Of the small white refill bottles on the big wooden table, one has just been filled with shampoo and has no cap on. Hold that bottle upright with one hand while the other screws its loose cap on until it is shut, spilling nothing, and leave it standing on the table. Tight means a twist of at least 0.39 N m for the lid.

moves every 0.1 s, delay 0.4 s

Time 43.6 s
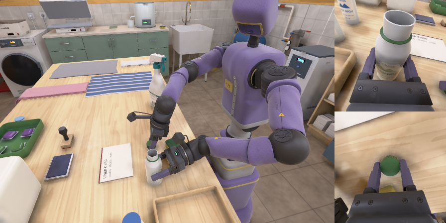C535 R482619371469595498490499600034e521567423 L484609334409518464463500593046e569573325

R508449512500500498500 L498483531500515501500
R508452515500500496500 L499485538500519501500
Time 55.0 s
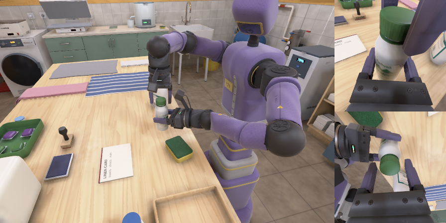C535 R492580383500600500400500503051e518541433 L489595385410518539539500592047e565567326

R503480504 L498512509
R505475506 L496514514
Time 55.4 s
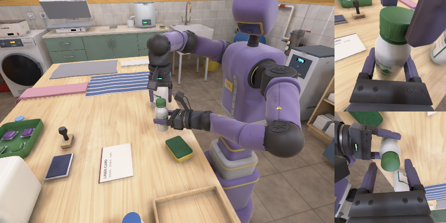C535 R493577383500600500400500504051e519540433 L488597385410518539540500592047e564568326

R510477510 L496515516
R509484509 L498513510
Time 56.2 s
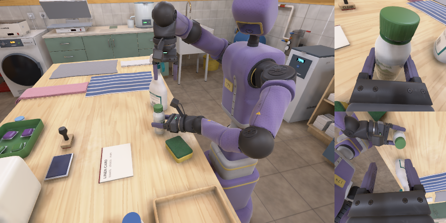C535 R497559388500600500400500504051e522531434 L485609395410518539540500592047e555578333

L501500501500500500521
hold
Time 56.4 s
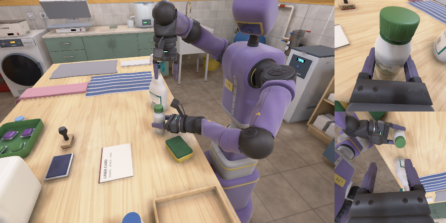C535 R497559388500600500400500504051e523531435 L485609395410518539540500592047e555579333

hold
hold
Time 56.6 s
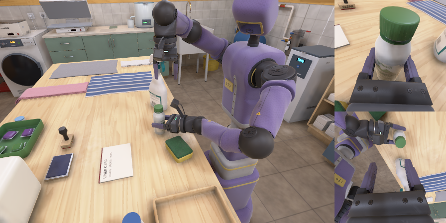C535 R497559388500600500400500504051e523531435 L485609395410518539540500592047e555579333

hold
hold
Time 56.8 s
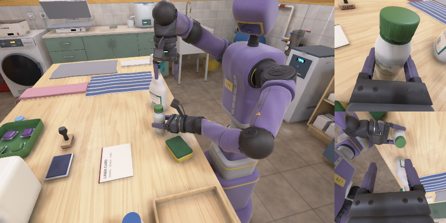C535 R497559388500600500400500504051e523531434 L485609395410517539540500592047e555579333

L505498500
L512497497
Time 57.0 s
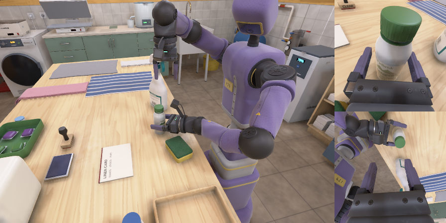C535 R497559388500600501400500504051e523531434 L485609395410518539540500592068e555579333

L522494492
L531489489
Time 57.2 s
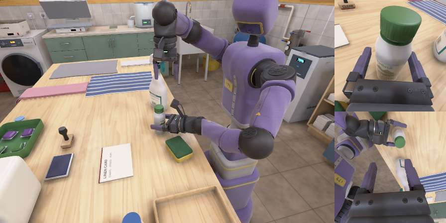C535 R497559388500600500400500504051e523531434 L485609395410518539540500592068e555579333

L534484488
L533480489
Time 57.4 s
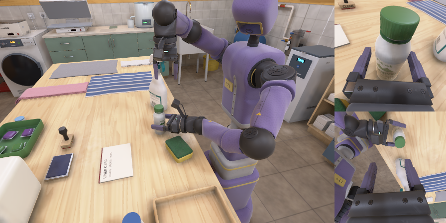C535 R497559388500600500400500504051e523531435 L487609395410518539540500592068e556579333

L527480492
L518484495
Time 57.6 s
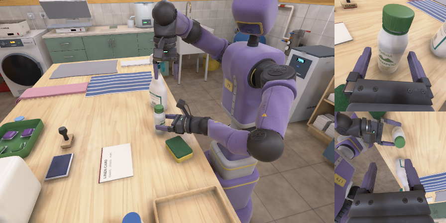C535 R497559388500600500400500504051e523531435 L492607392410518539539500592068e560578330

L509489498
L504495500
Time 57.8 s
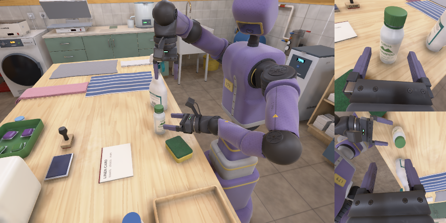C535 R497559388500600500400500504051e523531435 L498605390410518539539500592068e566575327

hold
hold
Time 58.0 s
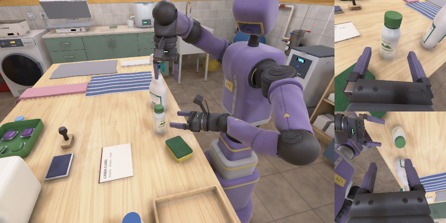C535 R497559388500600500400500504051e523531435 L505600387410518539539500592068e573573324

hold
hold
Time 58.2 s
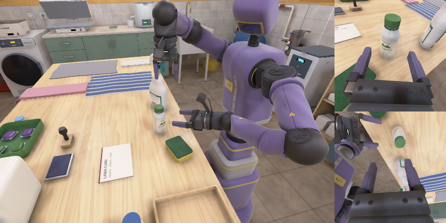C535 R497559388500600500400500504051e523531435 L506598386410518539540500592068e576571323

hold
hold
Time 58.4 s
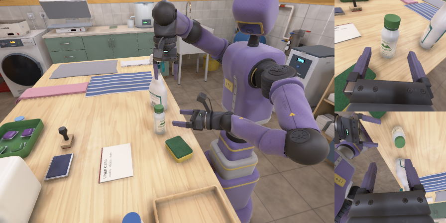C535 R497559388500600500400500504051e522531435 L507598386410518539540500592068e576571323

hold
hold
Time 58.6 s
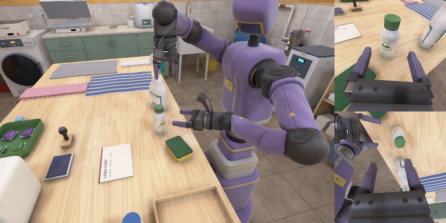C535 R497559388500600500400500504051e523531435 L507598386410518539540500592068e576571323

hold
hold
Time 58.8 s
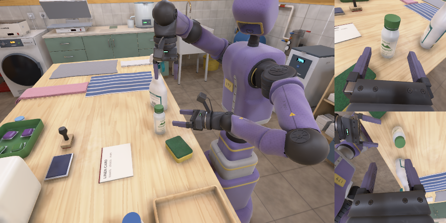C535 R497559388500600500400500504051e523531435 L507598386410518539540500592068e576571323

hold
hold
